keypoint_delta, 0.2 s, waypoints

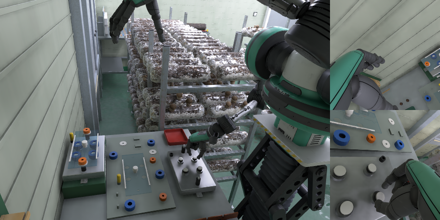R 175 653 775, 0 100 -1, -87 0 49, 13, tips 16 27 124, 15 67 125, 6 43 73, -10 40 64, -22 40 56. L -58 115 577, 0 100 0, 98 0 22, 96, tips 15 12 123, 21 -106 124, 4 -106 125, -13 -107 122, -28 -104 102. Base. Camera 720, 3 48 87, 100 -6 0

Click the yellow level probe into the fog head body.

R471488488505499501493499499t499499500i499500500m500500501r500500502l501500502 L500500500 B500500500
